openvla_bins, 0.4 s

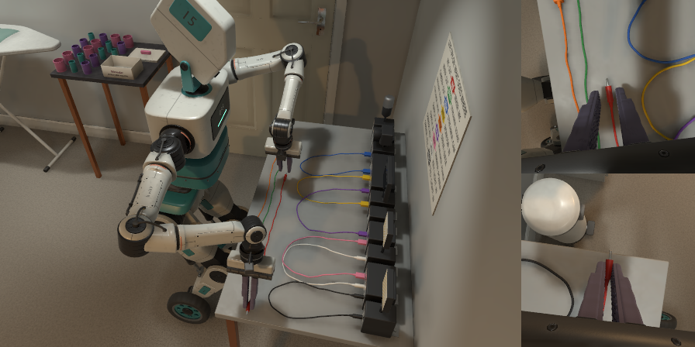R -34 384 1236, -5 90 43, -98 -14 17, 9. L 96 -21 1646, 9 51 85, 97 15 -19, 23. Base. Camera 1159, -2 -74 -68

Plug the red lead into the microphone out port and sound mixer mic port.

128 128 128 128 128 128 0 126 148 147 128 128 128 46 128 128 128
